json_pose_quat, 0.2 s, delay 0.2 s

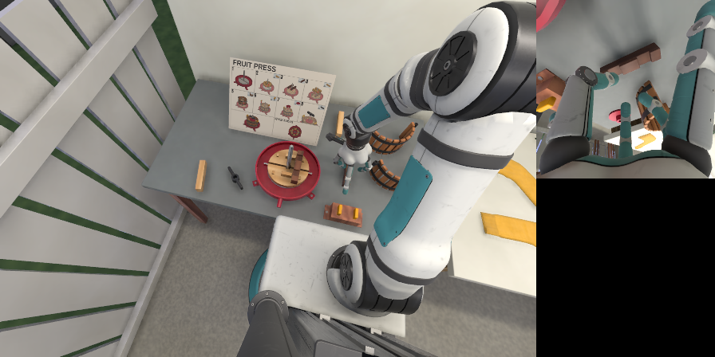R 468 -16 106, 6 -25 -97, 17 -95 26, 44, tips 0 -30 146, 111 -36 131, 18 24 146, -18 24 147, -112 -37 129. Base. Camera 1 202 843, 41 10 -91, 24 -97 0
{"arm": {"position": [0.468, -0.016, 0.106], "rotation": [0.131, 0.987, 0.090, 0.020], "gripper": 0.044, "thumb": [0.000, -0.030, 0.146], "index": [0.111, -0.036, 0.131], "middle": [0.018, 0.024, 0.146], "ring": [-0.018, 0.024, 0.147], "little": [-0.112, -0.037, 0.129]}, "base": [0.000, 0.000, 0.000]}

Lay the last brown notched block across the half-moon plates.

{"arm": {"position": [0.487, -0.026, 0.066], "rotation": [0.158, 0.987, -0.025, 0.030], "index": [0.114, -0.037, 0.128], "middle": [0.017, 0.024, 0.146], "ring": [-0.018, 0.024, 0.146], "little": [-0.112, -0.037, 0.130]}}
